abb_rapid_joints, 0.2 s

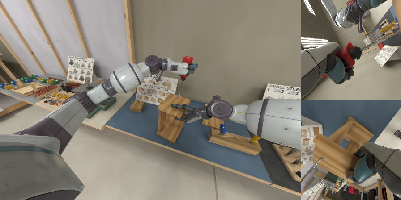R joints 120 31 -114 105 -52 20 -47, 667 179 1038, 2 100 1, 1 1 -100, 11, tips 22 40 153, 32 71 155, 7 72 154. L joints 80 51 -44 98 -43 36 37, 837 148 1256, 86 -50 -2, 50 86 -12, 0, tips 13 -57 141, 27 -38 131, 8 -44 97. Torso joints 474. Base. Head 33 36. Camera 193 47 1450, 68 44 -59, 54 -84 0
T_ROB_R: MoveAbsJ [120.4,30.7,-114.2,105.4,-51.5,19.5,-46.6], vmax, fine, tool0;
T_ROB_R: g_MoveTo 11.2;
T_ROB_R: Set_thumb [22.0,40.1,153.2];
T_ROB_R: Set_index [31.5,71.4,155.1];
T_ROB_R: Set_middle [6.8,72.0,154.4];
T_ROB_L: MoveAbsJ [80.1,51.4,-43.6,97.7,-42.8,35.8,37.4], vmax, fine, tool0;
T_ROB_L: g_MoveTo 0.0;
T_ROB_L: Set_thumb [13.2,-56.6,140.5];
T_ROB_L: Set_index [27.3,-38.0,130.8];
T_ROB_L: Set_middle [8.0,-44.1,97.4];
Set_torso [473.6];
Set_base [0.0,0.0,0.0];
Set_head [32.7,36.3];

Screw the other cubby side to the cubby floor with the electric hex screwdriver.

T_ROB_R: MoveAbsJ [120.3,30.7,-114.2,105.5,-51.6,19.3,-46.7], vmax, fine, tool0;
T_ROB_R: g_MoveTo 0.3;
T_ROB_R: Set_thumb [26.3,79.1,136.1];
T_ROB_R: Set_index [28.4,42.9,142.0];
T_ROB_R: Set_middle [7.0,58.5,148.2];
T_ROB_L: MoveAbsJ [80.2,51.5,-44.0,97.7,-42.9,35.8,37.9], vmax, fine, tool0;
T_ROB_L: Set_thumb [17.4,-74.9,132.8];
T_ROB_L: Set_index [26.8,-34.6,127.8];
T_ROB_L: Set_middle [8.5,-38.5,92.6];
Set_head [32.6,36.3];
